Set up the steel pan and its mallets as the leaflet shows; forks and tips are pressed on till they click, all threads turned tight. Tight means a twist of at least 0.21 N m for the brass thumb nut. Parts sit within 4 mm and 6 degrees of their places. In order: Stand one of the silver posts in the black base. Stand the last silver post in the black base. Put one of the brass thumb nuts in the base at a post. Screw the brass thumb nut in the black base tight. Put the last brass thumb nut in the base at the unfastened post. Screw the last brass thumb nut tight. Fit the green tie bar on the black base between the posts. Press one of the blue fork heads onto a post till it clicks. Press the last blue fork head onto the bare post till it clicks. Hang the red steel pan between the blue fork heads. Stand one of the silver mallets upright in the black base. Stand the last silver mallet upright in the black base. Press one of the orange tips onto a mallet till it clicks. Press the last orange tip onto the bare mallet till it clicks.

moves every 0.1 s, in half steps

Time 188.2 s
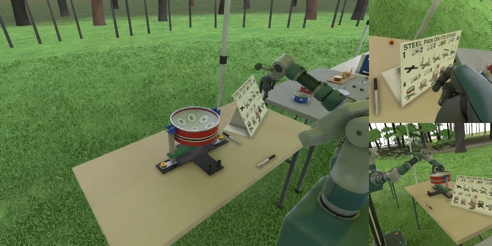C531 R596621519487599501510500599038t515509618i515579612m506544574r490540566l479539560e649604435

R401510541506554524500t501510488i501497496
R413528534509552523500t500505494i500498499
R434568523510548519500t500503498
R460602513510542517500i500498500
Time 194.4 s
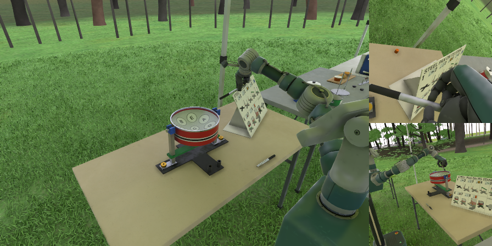C531 R567615523505600501505499600001t518534606i519556608m506544566r490542559l478541553e619594440

R441458421502440461500
R434484411505440462500
R429500404511440464500e514488493
R430502400513440466500
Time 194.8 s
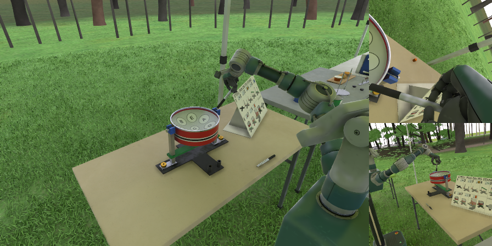C531 R554611506530594515461497592001t518534606i519556608m506544566r490542559l478541553e619590439

R433502398517440467500t500502499i501495498m500500499r500500499
R433502398520440470500t500503498i501495497m500500498r500500498l500500499
R433504398523440473500i501494497r500501498l500501498e505490495
R436506401525440475500t500504497i501494496m500501498r500501498e505490495
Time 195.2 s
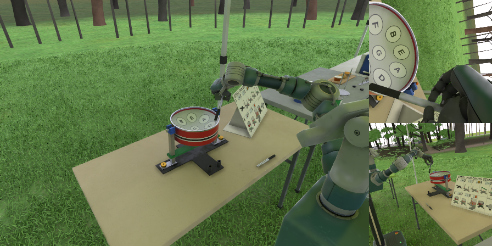C531 R540611487537582544426497567001t518534606i519555608m507544564r490542557l478541552e621587438

R443520407528440478500t500505497e511500499
R449542415532440481500e517516504
R462578431533440486500m500500499e528536511
R472608446533442490500e535552515
